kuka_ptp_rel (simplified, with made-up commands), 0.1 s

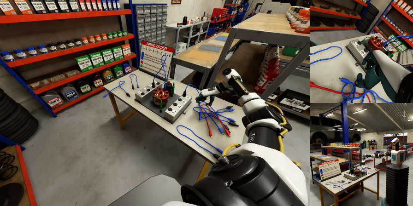R joints 19 71 60 107 -90 -71, 367 -600 136, -3 13 -99, 69 72 8, 19, tips 17 23 106, 17 70 108, 6 43 74, -10 40 66, -22 39 60. Torso joints 365. Base. Head -30 42. Camera 76 -49 652, 62 -37 -69, -50 -87 1

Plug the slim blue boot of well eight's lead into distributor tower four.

PTP_REL {A1 1.53, A2 -2.44, A3 -2.05, A4 -4.14, A5 -0.01, A6 -1.53}
GRIP(18.7)
